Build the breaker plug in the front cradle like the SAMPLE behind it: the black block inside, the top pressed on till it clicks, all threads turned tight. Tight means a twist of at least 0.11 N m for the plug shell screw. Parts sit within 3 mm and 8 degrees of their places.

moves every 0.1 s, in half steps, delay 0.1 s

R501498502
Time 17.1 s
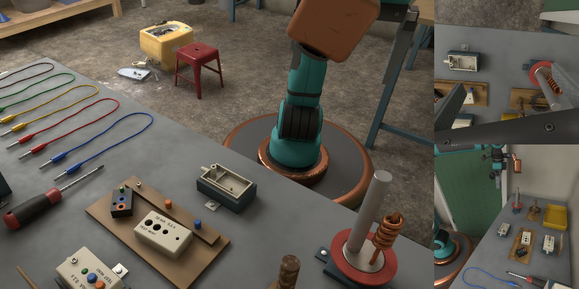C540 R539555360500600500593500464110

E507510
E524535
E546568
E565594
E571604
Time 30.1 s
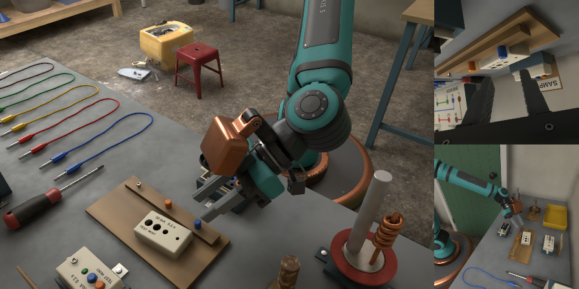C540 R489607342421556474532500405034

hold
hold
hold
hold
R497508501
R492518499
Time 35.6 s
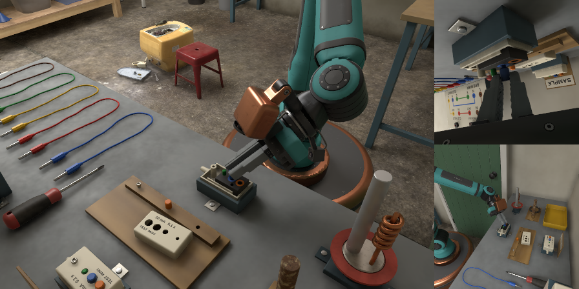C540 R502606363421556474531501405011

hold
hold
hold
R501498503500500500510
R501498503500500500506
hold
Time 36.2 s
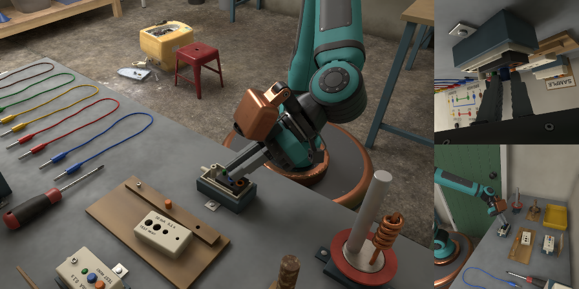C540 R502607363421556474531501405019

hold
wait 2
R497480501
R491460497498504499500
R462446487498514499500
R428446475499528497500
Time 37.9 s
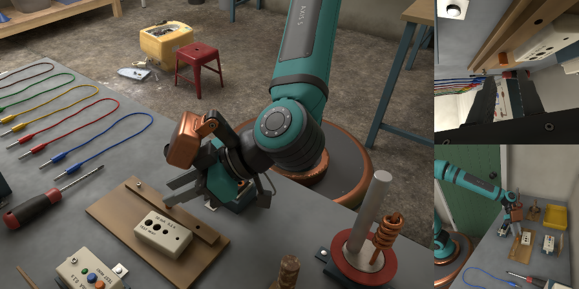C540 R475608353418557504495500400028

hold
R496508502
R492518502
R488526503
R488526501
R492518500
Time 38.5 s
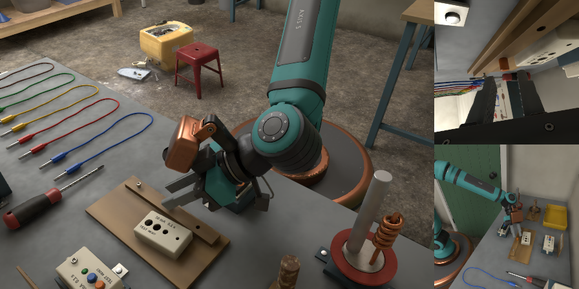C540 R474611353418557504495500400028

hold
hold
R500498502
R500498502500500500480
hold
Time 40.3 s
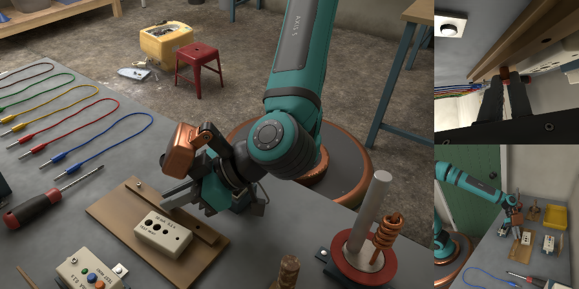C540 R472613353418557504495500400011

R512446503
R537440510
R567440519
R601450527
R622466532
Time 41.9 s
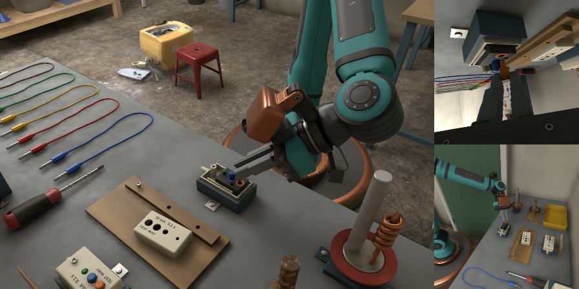C540 R505603361418558504495500400011

R500510502
R500514502
R500516502
R500514502
R500510502
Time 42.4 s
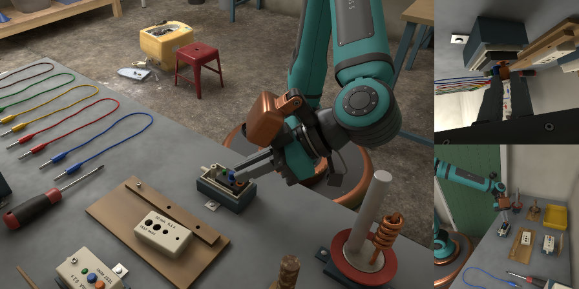C540 R505605361418557504495500400011

R500506502
hold
hold
hold
R500498502500500500510
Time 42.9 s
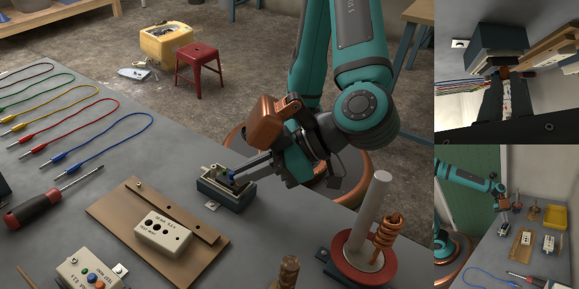C540 R505607361418558504495500400011

R500498502500500500506
hold
hold
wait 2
R500482500
R496466498498502498500
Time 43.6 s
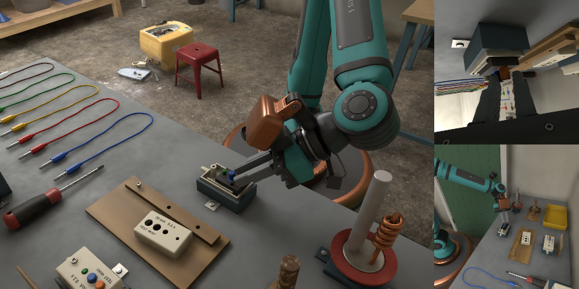C540 R505607361418558504495500400017

R483454489493508486500
R465452478491514470500
R450462467486520459500
R441472461484524451500
R439482458484526449500
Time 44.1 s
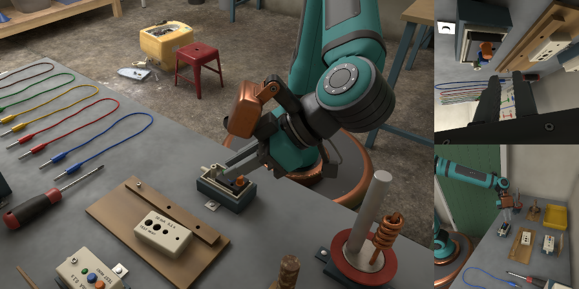C540 R500599357428569507487497401017

R437486459484526448540
R437490459484526448540
R437494459482526449540
R437498459482526449520
R437500459484526448500
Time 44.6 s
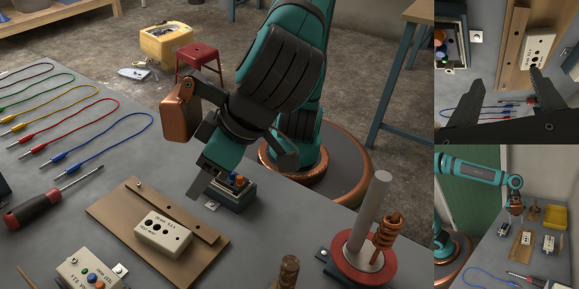C540 R487598349459591508468494405060

R438506458484526449500
R439516460483526448500
R446538463486522454500
R456560470488518463500
R472566481492512477500
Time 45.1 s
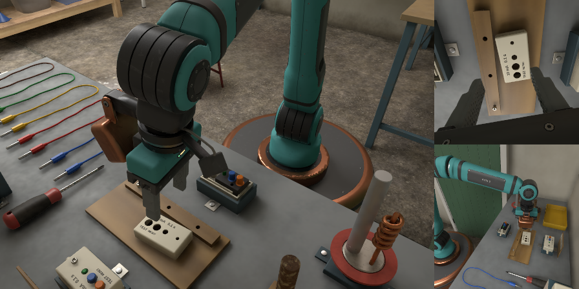C540 R476601341492600503451499413060

R486560492
R497538499
hold
hold
hold
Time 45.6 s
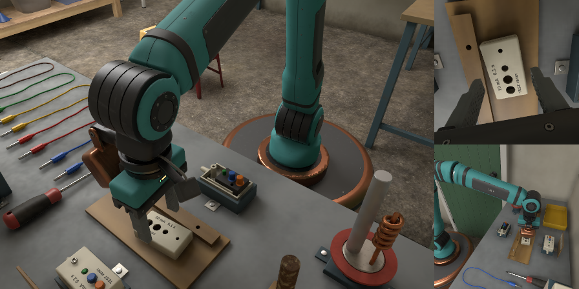C540 R473611339500600500447500415060

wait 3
R503498501
hold
hold
R503510501
R503522501
R504532500
R504532500
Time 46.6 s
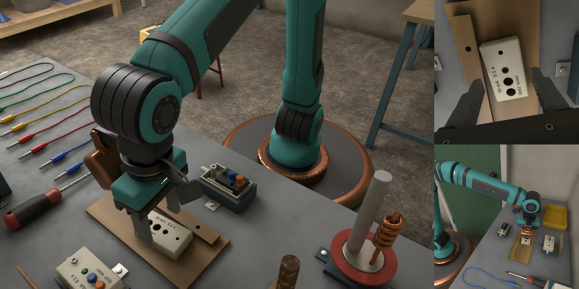C540 R473612339500600500448500415060

R503522501
hold
R501504502
hold
R501498502500500500480
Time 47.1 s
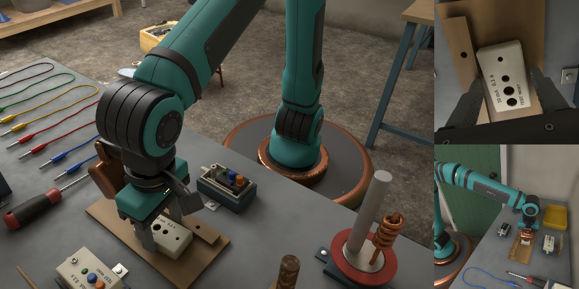C540 R473617338500600500448500415060

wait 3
R503498501
hold
hold
R501480502
R502462503500494500500
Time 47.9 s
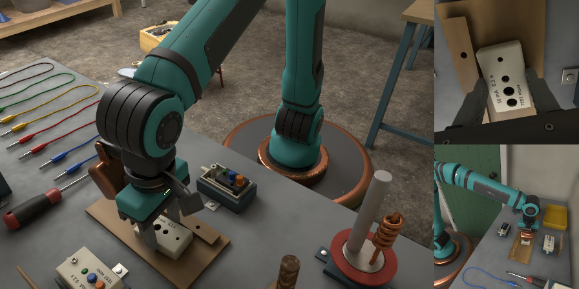C540 R473617338500600500448500415049

R511436510500472500500
R520420521500442500500
R530422529500412500500
R537436536500392500500
R539456538500382500500
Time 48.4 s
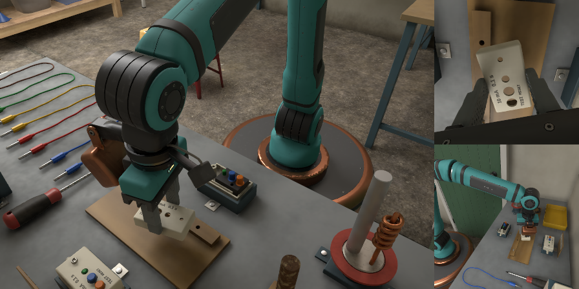C540 R476606341500600500469500405049

R541468538500378500500
R540476540500376500500
R540480539500376500500
R541486540500376500500
R541490541501376498500
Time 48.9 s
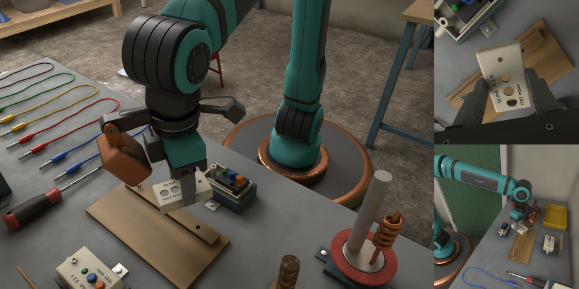C540 R483600348500600500549500413049

R540494540501374498500
R539496540500374500500
R539496540500374500500
R540498540500376500500
R541498540500376500500
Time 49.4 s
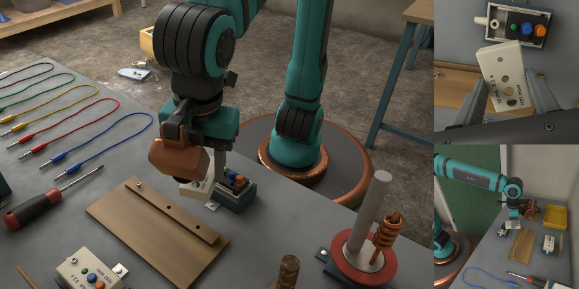C540 R491599355499600500598501479049

R542502540500376498500
R539502539500380498500
R535504536501388498500
R529510528500412500500
R521514519500438500500
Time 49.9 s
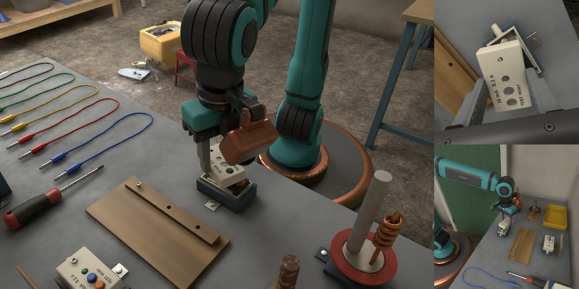C540 R498600363500600500582500557049

R510514512500466500500
hold
hold
R501498502
hold
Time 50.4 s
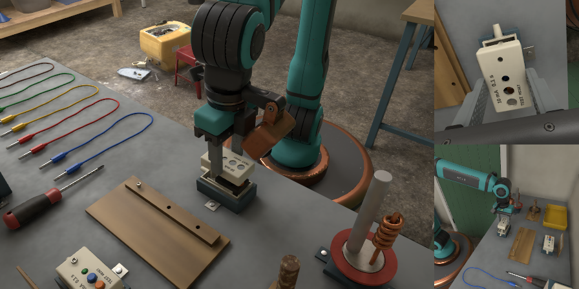C540 R501602365500600500563500578049

hold
R500504503
R500512503500498500500
R500520503
R500526503
R500526503
R501524502
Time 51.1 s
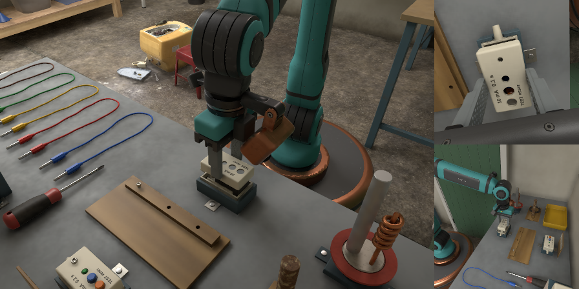C540 R500605365500600500562500578049

R501520502
R500516500
R500512500
hold
hold
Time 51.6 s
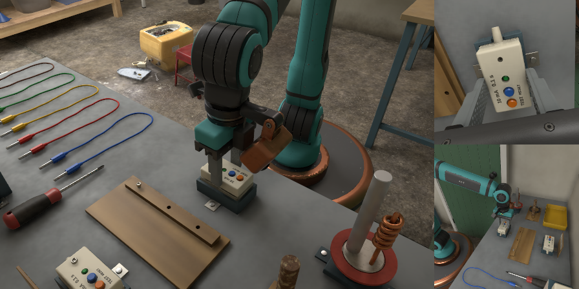C540 R500609365500600500562500578049

R501500502
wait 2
R501504502
R501510502
R501516502
R501520502
R501526502
R501532502
R501536502
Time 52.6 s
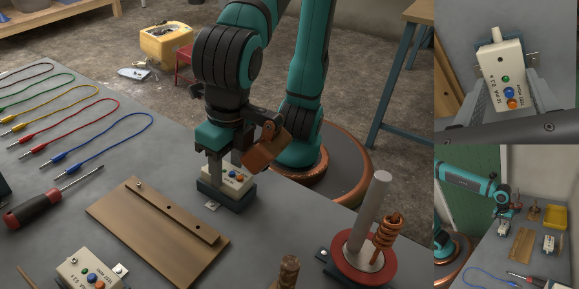C540 R500610365500600500562500578049

R501540502
R501540502
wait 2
R501526502
R501514502
R501506502
R501498502
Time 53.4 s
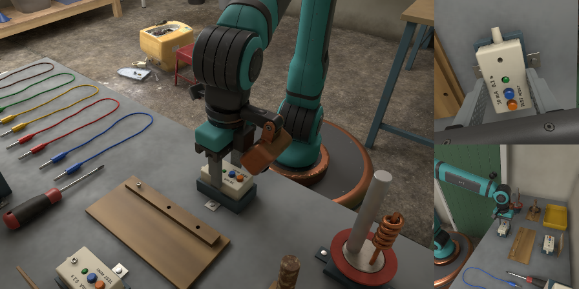C540 R500611365500600499562501578049

R501494502
R501492502
hold
hold
hold
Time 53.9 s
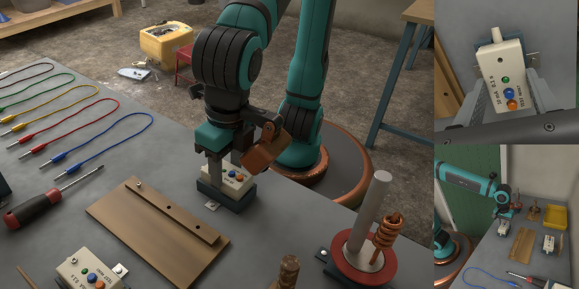C540 R500610365500600500562500578049

hold
R501496502
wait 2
R501500502
R501502502
hold
R501502502500500500510
R501500502500500500509
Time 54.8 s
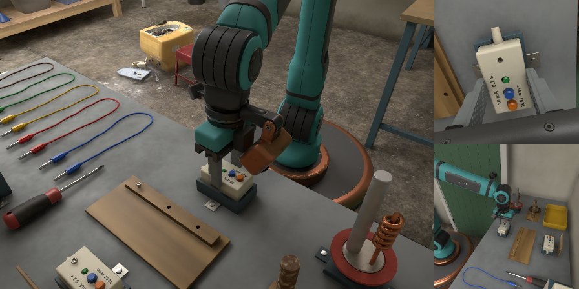C540 R500610365500600500562500578049

R501498502
hold
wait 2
R501478502
R493460501498498501500
R460446501498488501500
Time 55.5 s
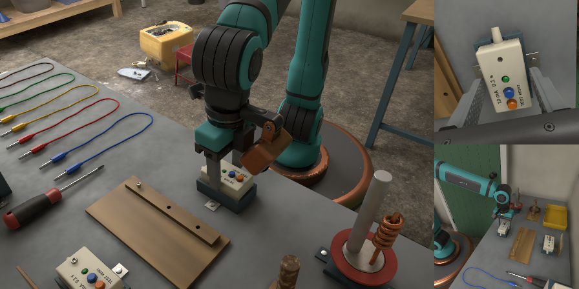C540 R500609365500600500562500578058

R423444503500478500500
R386458500500466500500
R364472500500460500468
R354486500500456500500
R351500502501456502500
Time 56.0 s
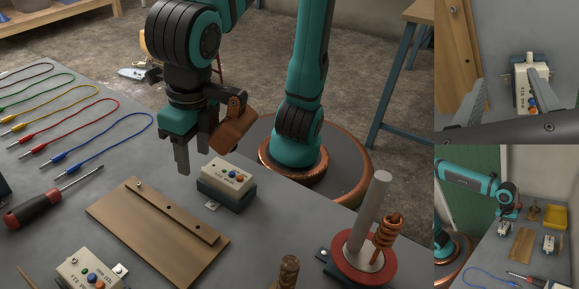C540 R483601365500600499547501588041

R365524503501458502500
R383546502501464502500
R422560502
R459558502501488502500
R486540502
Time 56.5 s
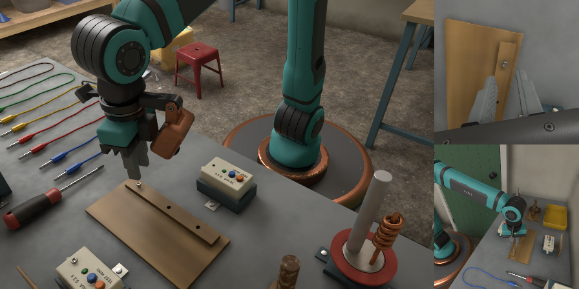C540 R459608365500600500525500597026

hold
hold
hold
hold
R502506501
R502514501
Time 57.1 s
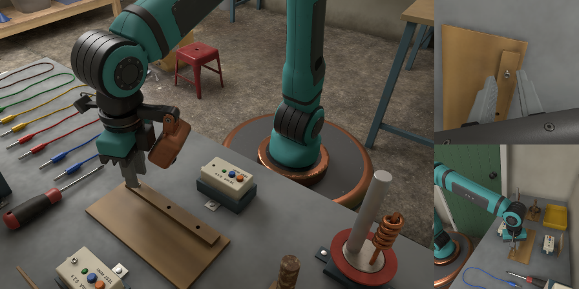C540 R458612365500600500524500597026

R502520501
R502520501
R504514501
hold
hold
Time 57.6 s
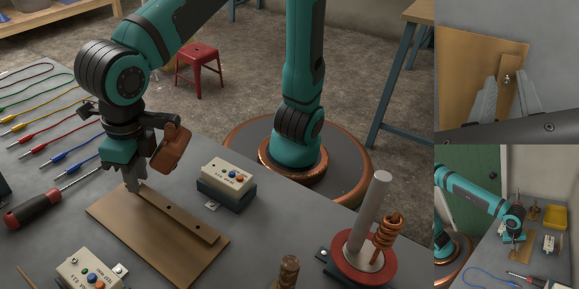C540 R458616365500600500524500597026

R502498501
R500498502500500500492
hold
R502498501500500500492
R502498501500500500492
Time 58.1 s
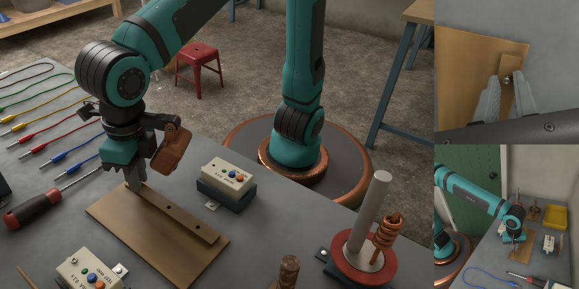C540 R458616365500600500524500597014

R502496501500500500494
R502496501500500500497
hold
hold
R502498500500500500497
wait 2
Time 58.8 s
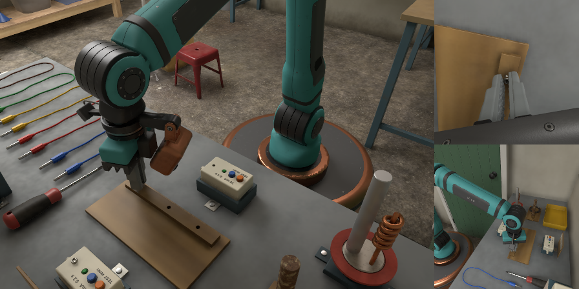C540 R459616365500600500524500597008

hold
R502484501
R502470501
R502456501
R507446502500496500500
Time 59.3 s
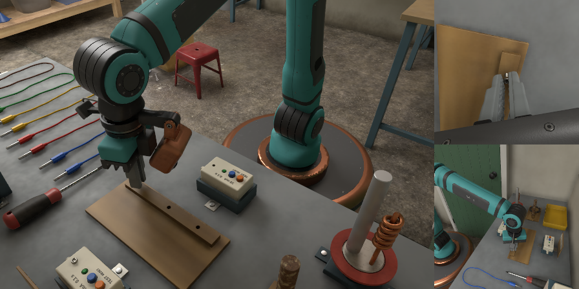C540 R459614365500600500524500597008

R524440504500484500500
R543436506500472500500
R561444509500462500500
R571456512500454500500
R576472511500450500500
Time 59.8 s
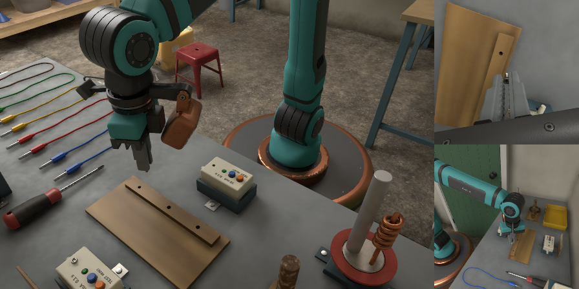C540 R465603366500600500509500600008

R577482511500450500500
R576488513500450500500
R577492512500450500500
R577496513500450500500
R577498511500450500500
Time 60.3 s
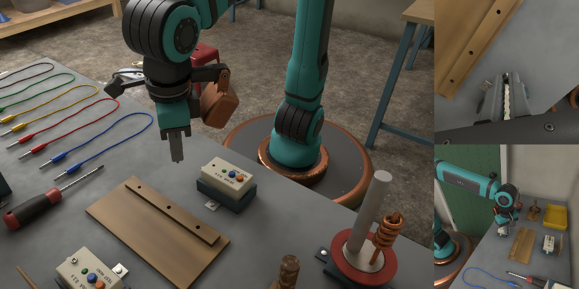C540 R479600368500600500475500597008

R576502512500450500500
R571504511500454500500
R555510509498464499500
R539516507498474499500
hold
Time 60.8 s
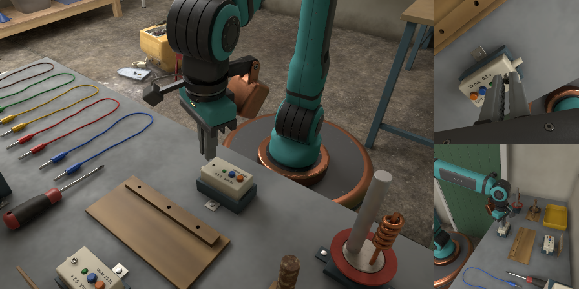C540 R493601370499600500447500585008

R511508502
hold
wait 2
R501500503502500501500
R501504503
R501506503
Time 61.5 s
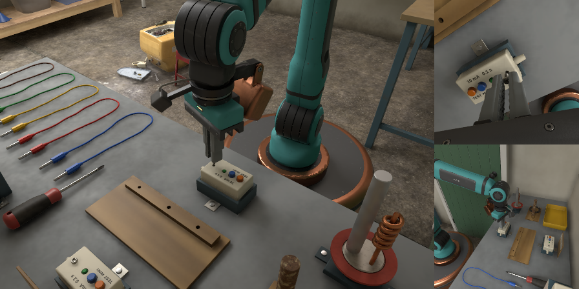C540 R494603370500600499444500583008

R501508503502500501500
R501510503
R502512501
R502514501
R502516501
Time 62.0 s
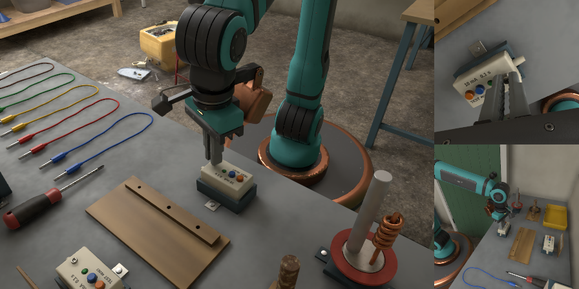C540 R494605370499600501444499583008

hold
hold
hold
hold
R502498501498546499500
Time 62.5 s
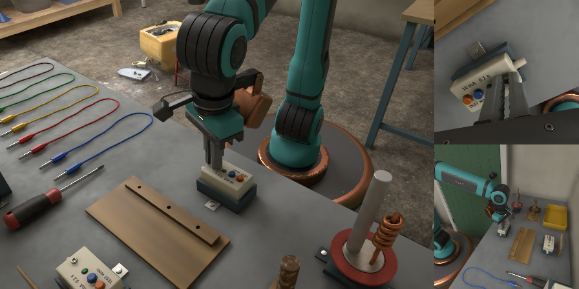C540 R494607370499600501444499583008

R502498501498592499500
R502498501497632498500
R502498501498648499500
R502498500498652500500
R502498500498652500500
